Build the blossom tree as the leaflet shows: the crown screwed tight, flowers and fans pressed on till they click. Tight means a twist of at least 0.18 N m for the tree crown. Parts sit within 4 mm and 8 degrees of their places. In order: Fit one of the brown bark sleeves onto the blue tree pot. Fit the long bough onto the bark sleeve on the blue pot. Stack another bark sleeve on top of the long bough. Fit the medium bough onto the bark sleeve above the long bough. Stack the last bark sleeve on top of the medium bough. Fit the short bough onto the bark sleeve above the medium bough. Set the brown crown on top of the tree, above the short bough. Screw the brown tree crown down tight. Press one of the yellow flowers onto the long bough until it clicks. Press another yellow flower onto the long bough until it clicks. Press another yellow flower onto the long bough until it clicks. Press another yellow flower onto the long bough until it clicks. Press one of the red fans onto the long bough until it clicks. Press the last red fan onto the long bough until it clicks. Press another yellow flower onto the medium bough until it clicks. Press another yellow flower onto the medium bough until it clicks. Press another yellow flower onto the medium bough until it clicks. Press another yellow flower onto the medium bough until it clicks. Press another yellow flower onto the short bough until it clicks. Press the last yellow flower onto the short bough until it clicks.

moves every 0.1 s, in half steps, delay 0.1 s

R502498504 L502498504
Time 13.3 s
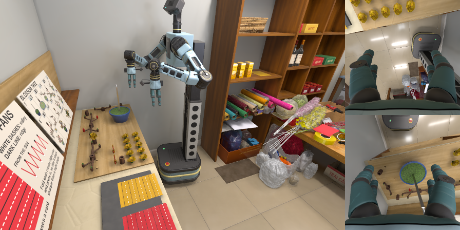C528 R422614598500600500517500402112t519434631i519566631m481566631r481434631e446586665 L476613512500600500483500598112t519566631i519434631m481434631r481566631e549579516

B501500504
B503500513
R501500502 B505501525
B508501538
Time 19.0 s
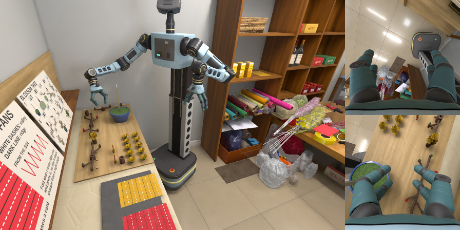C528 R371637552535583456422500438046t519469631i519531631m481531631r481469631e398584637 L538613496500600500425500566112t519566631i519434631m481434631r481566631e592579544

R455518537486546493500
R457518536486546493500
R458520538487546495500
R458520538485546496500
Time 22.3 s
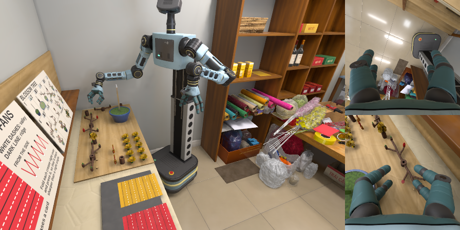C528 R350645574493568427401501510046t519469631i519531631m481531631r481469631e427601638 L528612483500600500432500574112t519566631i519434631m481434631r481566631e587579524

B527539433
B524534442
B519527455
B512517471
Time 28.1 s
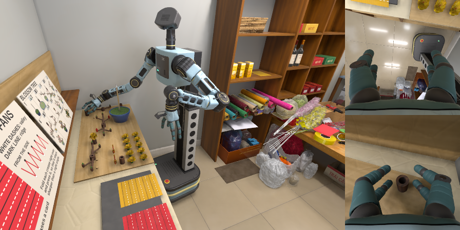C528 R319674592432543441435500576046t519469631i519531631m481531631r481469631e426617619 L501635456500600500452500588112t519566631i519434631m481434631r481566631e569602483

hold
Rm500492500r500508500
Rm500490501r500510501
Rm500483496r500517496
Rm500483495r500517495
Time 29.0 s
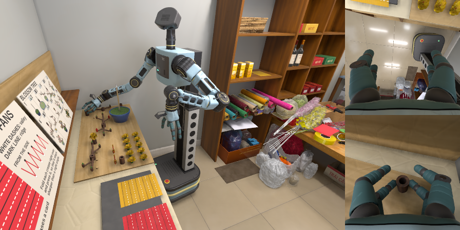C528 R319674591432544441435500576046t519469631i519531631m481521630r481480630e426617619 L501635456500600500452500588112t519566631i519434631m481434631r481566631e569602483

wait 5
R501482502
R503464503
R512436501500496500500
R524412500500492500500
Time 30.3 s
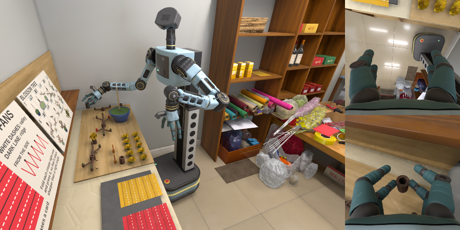C528 R326653591436545437430499571046t519469631i519531631m481521630r481480630e436623623 L501635456500600500452500588112t519566631i519434631m481434631r481566631e569602483

R567372494497474499500
R570374496498472501500
R574376494498470501500
R578378494498470501500
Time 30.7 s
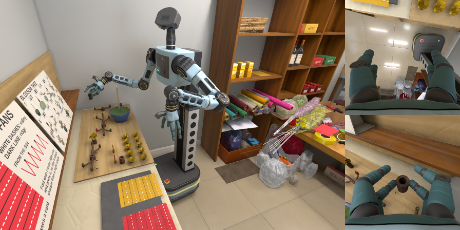C528 R337632590445544429421500561046t519469631i519531631m481521630r481480630e441624629 L501635456500600500452500588112t519566631i519434631m481434631r481566631e569602483

R582382493499468498500
R586386493499468498500
R592390490499468498500
R597394488498468501500
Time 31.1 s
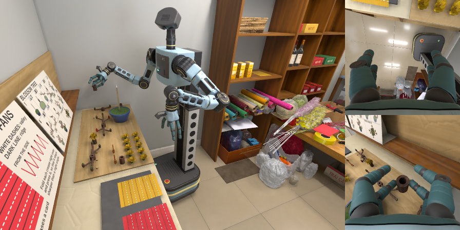C528 R350612588458544421412500547046t519469631i519531631m481521630r481480630e442623634 L501635456500600500452500588112t519566631i519434631m481434631r481566631e569602483

R604400487498470501500
R610408487498470501500e495496509
R617420484500472500500
R623434481500472500500
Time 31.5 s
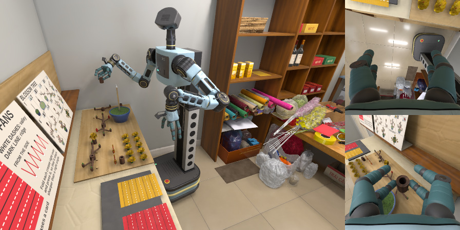C528 R368596585471544415405500533046t519469631i519531631m481521630r481480630e441622638 L501635456500600500452500588112t519566631i519434631m481434631r481566631e569602483

R629460476499474498500
R630486472499476498500e555510522
R606516467497482499500e568512520
R575534467497486499500
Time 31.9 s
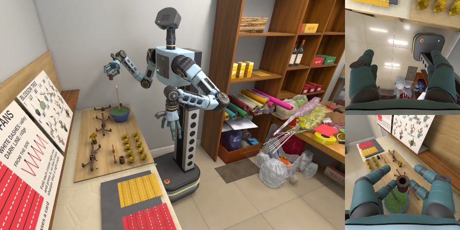C528 R388590580482545412402500521046t519469631i519531631m481521630r481480630e446623638 L501635456500600500452500588112t519566631i519434631m481434631r481566631e569602483

R541532478
hold
hold
R500502500500498500500
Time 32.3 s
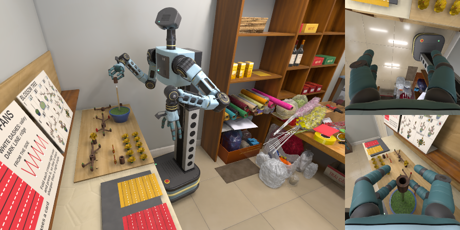C528 R396595577486544411401500516046t519469631i519531631m481521630r481480630e455625640 L501635456500600500452500588112t519566631i519434631m481434631r481566631e569602483

hold
hold
R503500501
R503504501
R504506500
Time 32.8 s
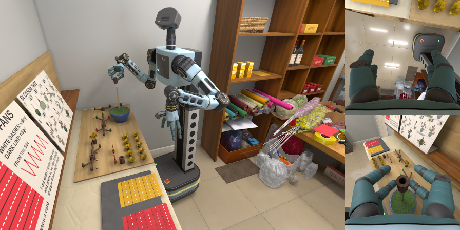C528 R395595576486544411401500516046t519469631i519531631m481521630r481480630e455625640 L501635456500600500452500588112t519566631i519434631m481434631r481566631e569602483

R505508502
R505508502
R503512503
R501514502
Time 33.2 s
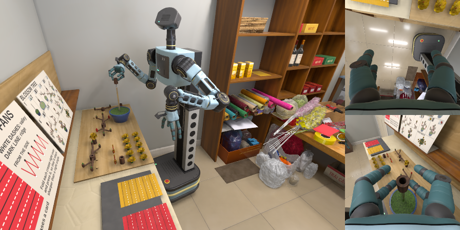C528 R396596576486544411401500516046t519469631i519531631m481521630r481480630e456626640 L501635456500600500452500588112t519566631i519434631m481434631r481566631e569602483

R501514502
R501512502
hold
hold
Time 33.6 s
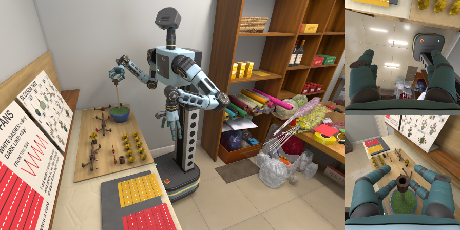C528 R396599576486544411401500515046t519469631i519531631m481521630r481480630e458626640 L501635456500600500452500588112t519566631i519434631m481434631r481566631e569602483

hold
hold
R501528502
R501558502
R501582502
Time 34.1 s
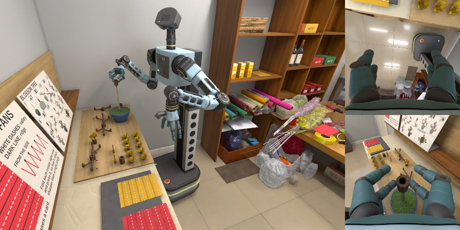C528 R396600576486544411401500515046t519469631i519531631m481521630r481480630e459626640 L501635456500600500452500588112t519566631i519434631m481434631r481566631e569602483

R501588502
R501590502
R501590502
R502592504
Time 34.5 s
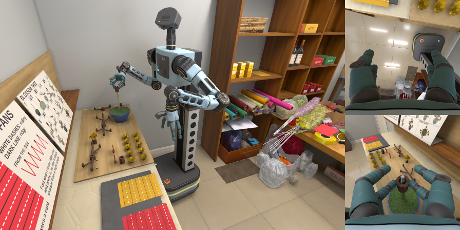C528 R396614576486543411401500515046t519469631i519531631m481521630r481480630e469627638 L501635456500600500452500588112t519566631i519434631m481434631r481566631e569602483

R501590502
R502590504e533500486
R501590502
R501590502
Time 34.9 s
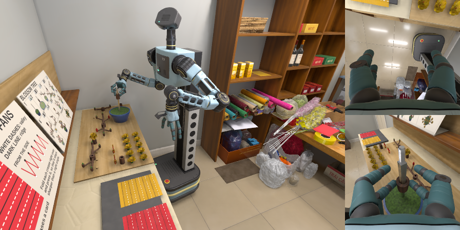C528 R396629576486543411401500515046t519469631i519531631m481521630r481480630e476627637 L501635456500600500452500588112t519566631i519434631m481434631r481566631e569602483

R501590502
R502590504
R501588502
R501568502
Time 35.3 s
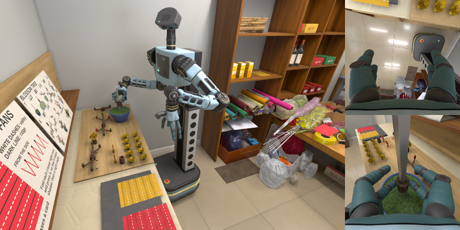C528 R396644576487543411401500515046t519469631i519531631m481521630r481480630e479627635 L501635456500600500452500588112t519566631i519434631m481434631r481566631e569602483

R501544502
R501520502
hold
hold
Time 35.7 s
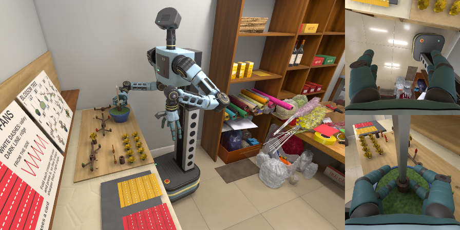C528 R396653576486544411401500515046t519469631i519531631m481521630r481480630e479627634 L501635456500600500452500588112t519566631i519434631m481434631r481566631e569602483

hold
Rm500487496r500512496
Rm500496499r500504499
Rt500499500i500501500m500501500r500499500
Rm500502500r500498500
Rt500501500i500499500r500498500
Rt500501500i500499500
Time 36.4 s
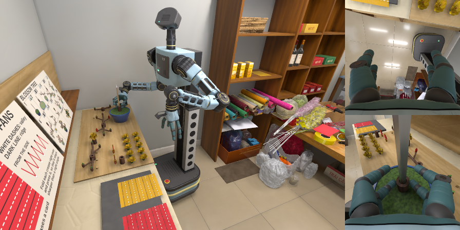C528 R396654576486544411401500516047t519468631i519531631m481523630r481478630e479627634 L501635456500600500452500588112t519566631i519434631m481434631r481566631e569602483

hold
Rm500502500r500499500
Ri500501500m500507500r500493500
Rm500508500r500492500
Rr500493501
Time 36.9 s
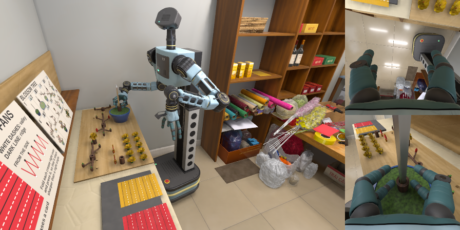C528 R396654576486544411401500516046t519469631i519531631m481527630r481474630e479627634 L501635456500600500452500588112t519566631i519434631m481434631r481566631e569602483

Rt500499501m500503501
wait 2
R502498504r500499500
R503492516
R506484533
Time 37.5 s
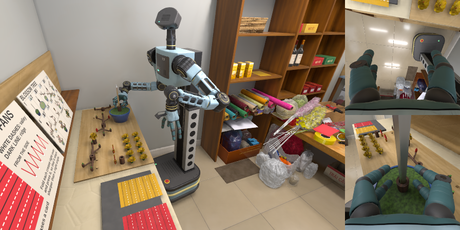C528 R396654576486544411401500515047t519468632i519531631m481531631r481469631e479627634 L501635456500600500452500588112t519566631i519434631m481434631r481566631e569602483

R507464551
R508442564
R510408557
R507382541e494492527
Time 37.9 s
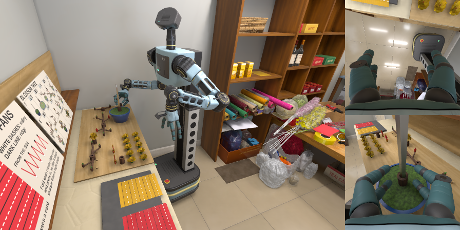C528 R397649583486544411401500516047t519468632i519531631m481531631r481468631e481625638 L501635456500600500452500588112t519566631i519434631m481434631r481566631e569602483

R503364523
R500356511
R500354504
R501354502
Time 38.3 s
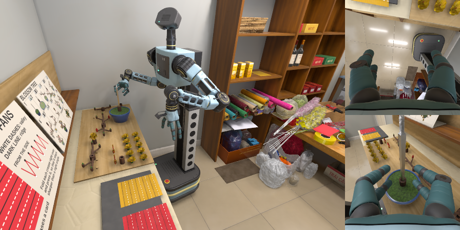C528 R398628589486544412401500516047t519468632i519532631m481531631r481468631e479624642 L501635456500600500452500588112t519566631i519434631m481434631r481566631e569602483

R500352500
R501356497
R500372496
R500394496
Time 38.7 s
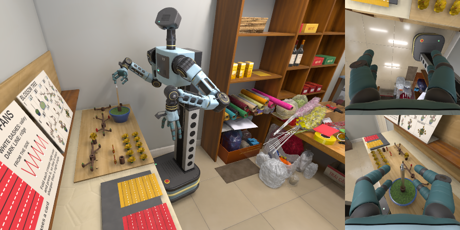C528 R398604589486545412401500516047t519468632i519532631m481531631r481468631e467623648 L501635456500600500452500588112t519566631i519434631m481434631r481566631e569602483

R501432497
R501464497
hold
hold
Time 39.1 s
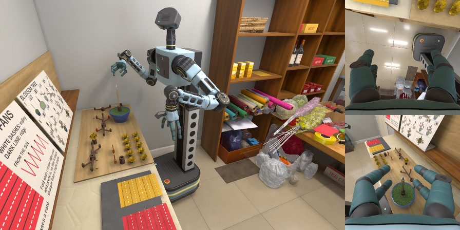C528 R398590588486545412401500516047t519468632i519532631m481531631r481468631e456621651 L501635456500600500452500588112t519566631i519434631m481434631r481566631e569602483

hold
R501500502
B500502500
B501508500
B502517500
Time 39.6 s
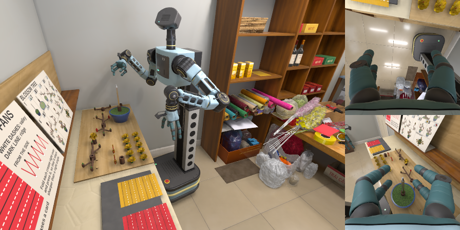C528 R398590588486544411401500516047t519468632i519532631m481531631r481468631e456621650 L501635456500600500452500588112t519566631i519434631m481434631r481566631e569602482

B504526500
B505534500
B506542500
B507550500
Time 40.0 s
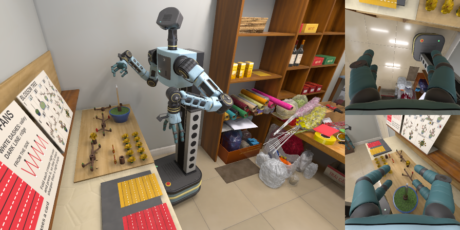C528 R401590579486544411401501515047t519468632i519532631m481531631r481468631e460621641 L504634447500600500452500588112t519566631i519434631m481434631r481566631e573602473

B508556500
B508561500
B509564500
B509567500
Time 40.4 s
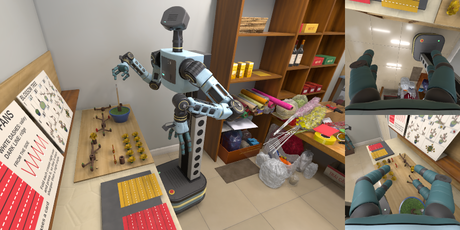C528 R409590558486544411401501515047t519468632i519532631m481531631r481468631e468621620 L513635426500600500452500588112t519566631i519434631m481434631r481566631e581602452

B510568500
B510569500
B509567500
B509565500
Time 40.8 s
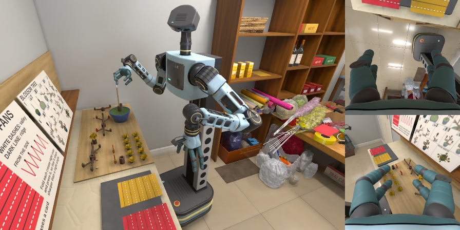C528 R420590530486544411401500515047t519468632i519532631m481531631r481468631e478621593 L523635399500600500452500588112t519566631i519434631m481434631r481566631e591602425

B508561500
B508557499
B507551499
B506544500
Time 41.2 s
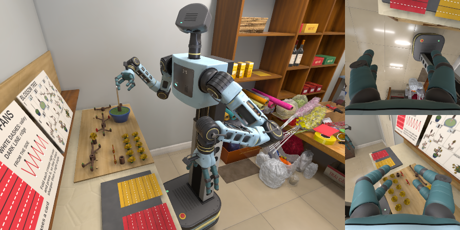C528 R429590506486544411401500516047t519468632i519532631m481531631r481468631e488621569 L532635374500600500452500588112t519566631i519434631m481434631r481566631e600602401

B505536501
B504528500
B503519500
B501510500
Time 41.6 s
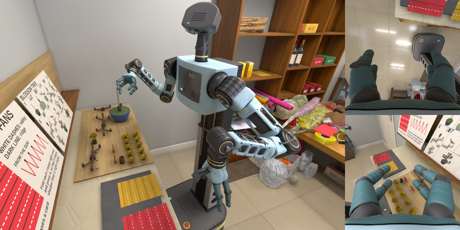C528 R435590491486544411401500516047t519468632i519532631m481531631r481468631e493621554 L538635359500600500452500588112t519566631i519434631m481434631r481566631e606602386

hold
hold
hold
hold
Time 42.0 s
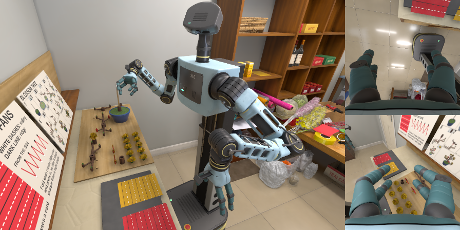C528 R436590489486544411401500516047t519468632i519532631m481531631r481468631e494621551 L539635357500600500452500588112t519566631i519434631m481434631r481566631e607602383

hold
R494510507500504500500
R482522519500510500500
R468540536502520499500
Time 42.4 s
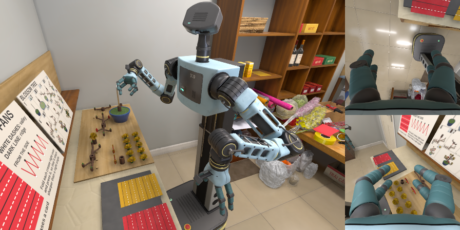C528 R435590489486544411401500516047t519468632i519532631m481531631r481468631e495621551 L539635357500600500452500588112t519566631i519434631m481434631r481566631e607602384

R457554547502530499500
R450564555504538498500
R448568556504544500500
R447568554504548500500
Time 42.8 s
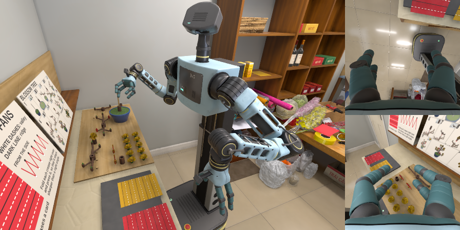C528 R429598496474544414405501530047t519468632i519532631m481531631r481468631e501622550 L539635357500600500452500588112t519566631i519434631m481434631r481566631e607602384

R448566551504550500500
R452564549504552498500
R455560546505552498500
R456558543505552498500
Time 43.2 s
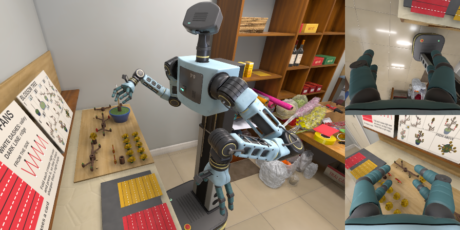C528 R419609504452546425416501554047t519468632i519532631m481531631r481468631e511624545 L539635357500600500452500588112t519566631i519434631m481434631r481566631e607602383

R458556543504552498500
R457554541504552498500
R459554540504552498500
R458552538503552497500
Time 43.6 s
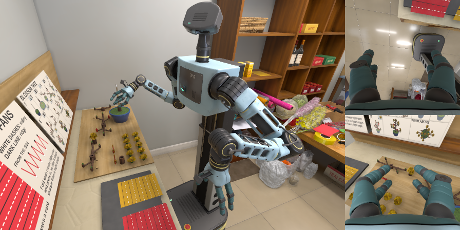C528 R412619512434548443435501576047t519468632i519532631m481531631r481468631e517626539 L539635357500600500452500588112t519566631i519434631m481434631r481566631e607602383

R458552538503552497500
R458552538503552497500
R458552538503552497500
R458554538501552497500
